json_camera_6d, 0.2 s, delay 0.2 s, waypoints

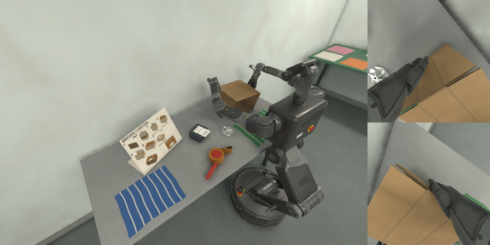R 561 -316 1640, -77 63 7, 47 51 72, 27, tips 56 104 74, 27 141 100, 4 150 106, -18 145 98, -39 121 88. L 362 -241 1583, 84 3 54, 34 -81 -48, 28, tips 56 -104 74, 27 -144 96, 5 -150 106, -18 -145 97, -40 -123 85. Base. Camera 1876, -8 -74 -67
{"right": {"position": [0.561, -0.316, 1.640], "rotation": [-0.421, -0.587, 0.691, 0.475, 0.507, 0.720], "gripper": 0.027, "thumb": [0.056, 0.104, 0.074], "index": [0.027, 0.141, 0.100], "middle": [0.004, 0.150, 0.106], "ring": [-0.018, 0.145, 0.098], "little": [-0.039, 0.121, 0.088]}, "left": {"position": [0.362, -0.241, 1.583], "rotation": [-0.422, -0.582, 0.696, 0.337, -0.813, -0.475], "gripper": 0.028, "thumb": [0.056, -0.104, 0.074], "index": [0.027, -0.144, 0.096], "middle": [0.005, -0.150, 0.106], "ring": [-0.018, -0.145, 0.097], "little": [-0.040, -0.123, 0.085]}, "base": [0.000, 0.000, 0.000]}

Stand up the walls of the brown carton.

{"right": {"position": [0.545, -0.311, 1.637], "rotation": [-0.421, -0.587, 0.691, 0.475, 0.507, 0.720], "gripper": 0.027, "thumb": [0.055, 0.104, 0.075], "index": [0.027, 0.143, 0.097], "middle": [0.004, 0.153, 0.102], "ring": [-0.018, 0.144, 0.098], "little": [-0.040, 0.123, 0.085]}, "left": {"position": [0.366, -0.242, 1.584], "rotation": [-0.422, -0.581, 0.696, 0.337, -0.813, -0.475], "gripper": 0.027, "thumb": [0.056, -0.104, 0.074], "index": [0.027, -0.145, 0.095], "middle": [0.005, -0.152, 0.102], "ring": [-0.018, -0.144, 0.098], "little": [-0.040, -0.123, 0.085]}, "base": [0.000, 0.000, 0.000]}
